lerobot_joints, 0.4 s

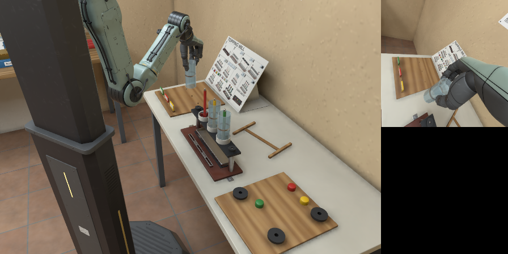R joints 9 3 122 7 -88 -9, 559 -31 309, 1 0 -100, 100 4 1, 44, tips 20 25 148, 31 88 150, 8 88 149, -13 52 67. Torso joints 823. Base. Camera -599 -684 898, 71 40 -58, 48 -88 -2
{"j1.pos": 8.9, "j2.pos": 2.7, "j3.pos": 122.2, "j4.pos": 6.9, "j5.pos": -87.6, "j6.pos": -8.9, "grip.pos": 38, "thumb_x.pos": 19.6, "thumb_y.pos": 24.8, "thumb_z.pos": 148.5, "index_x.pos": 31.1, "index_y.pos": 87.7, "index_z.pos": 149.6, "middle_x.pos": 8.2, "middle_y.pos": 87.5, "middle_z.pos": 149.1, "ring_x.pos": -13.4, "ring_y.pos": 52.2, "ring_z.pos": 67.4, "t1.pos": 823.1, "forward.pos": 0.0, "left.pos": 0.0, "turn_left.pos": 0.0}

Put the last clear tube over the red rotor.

{"j1.pos": 19.2, "j2.pos": 2.4, "j3.pos": 134.0, "j4.pos": 8.3, "j5.pos": -99.9, "j6.pos": -9.8, "grip.pos": 25, "thumb_x.pos": 20.8, "thumb_y.pos": 46.0, "thumb_z.pos": 144.2, "index_x.pos": 29.6, "index_y.pos": 77.7, "index_z.pos": 147.8, "middle_x.pos": 8.0, "middle_y.pos": 77.0, "middle_z.pos": 146.2, "ring_x.pos": -13.4, "ring_y.pos": 52.3, "ring_z.pos": 67.4, "t1.pos": 823.2, "forward.pos": 0.3, "left.pos": 0.0, "turn_left.pos": 0.0}
